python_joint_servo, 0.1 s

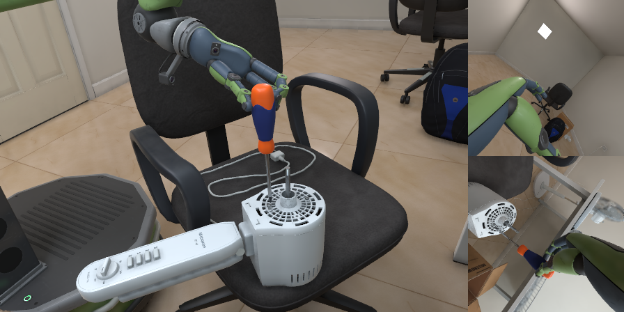R joints 84 56 -2 130 15 -98 -91, 1 -726 783, -72 -67 -16, 69 -67 -27, 23, tips 26 47 146, 24 87 145, 6 83 146. L joints -21 52 0 139 -4 -83 56, 533 -87 1014, 38 -88 -27, -92 -36 -12, 118, tips 15 27 141, 23 -110 144, 6 -110 144. Torso joints 526. Camera -432 -980 987, 72 47 -52, 50 -86 -10
right.servo_j([1.459, 0.976, -0.029, 2.261, 0.261, -1.706, -1.592])
right.gripper.move(0.023)
right.move_thumb(0.026, 0.047, 0.146)
right.move_index(0.024, 0.087, 0.145)
right.move_middle(0.006, 0.083, 0.146)
left.servo_j([-0.360, 0.899, 0.005, 2.426, -0.075, -1.446, 0.973])
left.gripper.move(0.118)
left.move_thumb(0.015, 0.027, 0.141)
left.move_index(0.023, -0.110, 0.144)
left.move_middle(0.006, -0.110, 0.144)
torso.move(0.526)

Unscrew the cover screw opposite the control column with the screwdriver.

right.servo_j([1.456, 0.957, -0.030, 2.270, 0.256, -1.662, -1.602])
right.gripper.move(0.008)
right.move_thumb(0.028, 0.089, 0.131)
right.move_index(0.023, 0.063, 0.142)
right.move_middle(0.006, 0.066, 0.142)
